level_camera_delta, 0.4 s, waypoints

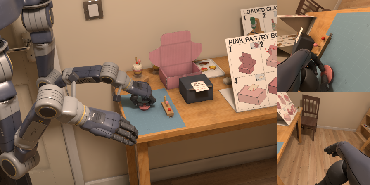R -115 626 838, 15 89 42, 98 -8 -19, 96, tips 15 -12 123, 21 106 124, 4 106 125, -13 107 122, -28 104 102. L -33 817 1273, 8 94 33, -100 7 5, 2, tips 17 -34 106, 18 -57 108, 6 -45 64, -10 -42 58, -21 -41 52. Base. Camera 828, -4 51 86, 100 7 0

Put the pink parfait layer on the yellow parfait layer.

R500500500 L498461531500500500498t500498499i500502499m500500503r500500501l500500501 B500500500
